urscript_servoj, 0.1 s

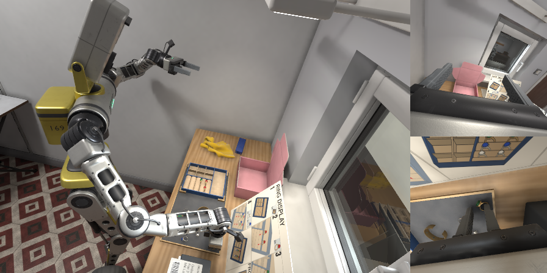R joints 41 48 -47 64 68 -77 -157, 487 -398 25, 4 11 -99, -31 -94 -12, 24. L joints 63 64 -31 138 52 -53 -127, 447 149 531, 85 -52 -7, -51 -85 13, 110. Torso joints 467. Base. Camera 254 -822 903, 24 77 -60, 97 -20 12
servoj([0.7188, 0.8445, -0.8127, 1.1204, 1.1832, -1.3432, -2.7357]) # right
rq_move(198) # right
servoj([1.0978, 1.1134, -0.5473, 2.4065, 0.9147, -0.9230, -2.2134]) # left
rq_move(0) # left
set_torso([0.467])
set_base([0.000, 0.000, 0.0000])

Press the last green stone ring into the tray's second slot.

servoj([0.7314, 0.8295, -0.8224, 1.0911, 1.1899, -1.3453, -2.8345]) # right
rq_move(199) # right
servoj([1.1002, 1.1087, -0.5501, 2.4031, 0.9141, -0.9254, -2.2155]) # left
set_base([0.000, 0.000, 0.0005])
